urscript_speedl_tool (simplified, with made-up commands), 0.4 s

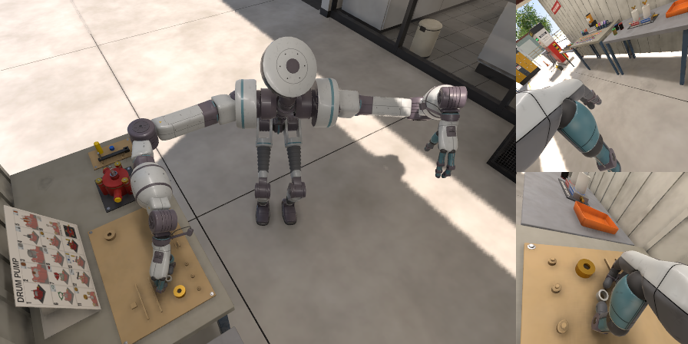R -352 1228 525, -1 100 -4, -21 -4 -98, 19, tips 24 31 133, 25 86 136, 9 54 93. L 704 971 907, 0 100 0, -2 0 100, 119, tips 21 14 152, 30 -130 154, 6 -130 154. Base. Camera 1230, 0 75 66, 100 0 0

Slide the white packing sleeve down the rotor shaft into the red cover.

right: speedl(in_tool([0.000, 0.000, 0.006, 0.00, 0.00, 0.00]), a=5)
right: rq_move(215)
right: set_thumb([0.000, 0.000, 0.000])
right: set_index([0.000, 0.000, 0.000])
right: set_middle([0.000, 0.000, 0.000])
left: speedl(in_tool([0.000, 0.000, 0.000, 0.00, 0.00, 0.00]), a=5)
left: rq_move(0)
left: set_thumb([0.000, 0.000, 0.000])
left: set_index([0.000, 0.000, 0.000])
left: set_middle([0.000, 0.000, 0.000])
set_base([0.000, 0.000, 0.000])
